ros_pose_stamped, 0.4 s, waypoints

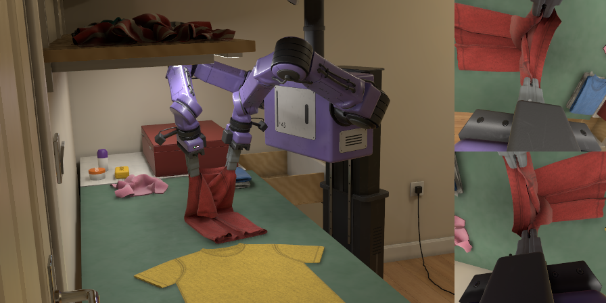R 418 -128 952, -18 -22 -96, 8 97 -24, 4. L 293 -113 954, 12 -26 -96, -15 -96 24, 3. Base. Camera 1203 1387 1398, -50 -84 -22, -85 52 -4
right_pose: {position: {x: 0.4185, y: -0.1280, z: 0.9521}, orientation: {x: -0.049, y: -0.988, z: 0.115, w: 0.085}}
right_gripper: {position: 0.0037}
left_pose: {position: {x: 0.2931, y: -0.1131, z: 0.9536}, orientation: {x: 0.987, y: -0.069, z: 0.071, w: 0.126}}
left_gripper: {position: 0.0027}
base: {forward: 0.0000, left: 0.0000, turn_left: 0.000}

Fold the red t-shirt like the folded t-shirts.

right_pose: {position: {x: 0.4251, y: -0.0552, z: 0.9240}, orientation: {x: -0.047, y: -0.984, z: 0.149, w: 0.086}}
right_gripper: {position: 0.0000}
left_pose: {position: {x: 0.3007, y: -0.0402, z: 0.9255}, orientation: {x: 0.982, y: -0.075, z: 0.067, w: 0.159}}
left_gripper: {position: 0.0000}
base: {forward: 0.0000, left: 0.0000, turn_left: 0.001}
